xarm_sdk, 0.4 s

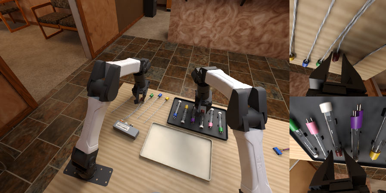R 487 -164 823, 17 -26 -95, 8 96 -25, 31. L 497 194 814, 19 -6 -98, 3 100 -6, 31. Camera -81 20 1448, 68 18 -71, 25 -97 0
right.set_servo_cartesian([486.7, -163.9, 823.1, -165.1, 10.7, 178.1])
right.set_gripper_position(356)
left.set_servo_cartesian([497.3, 194.1, 814.2, -176.6, 10.9, 179.2])
left.set_gripper_position(356)

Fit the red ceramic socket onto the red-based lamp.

right.set_servo_cartesian([486.2, -164.2, 821.1, -164.7, 10.8, 179.0])
right.set_gripper_position(354)
left.set_servo_cartesian([500.2, 190.7, 816.8, -175.5, 10.5, 178.8])
left.set_gripper_position(354)
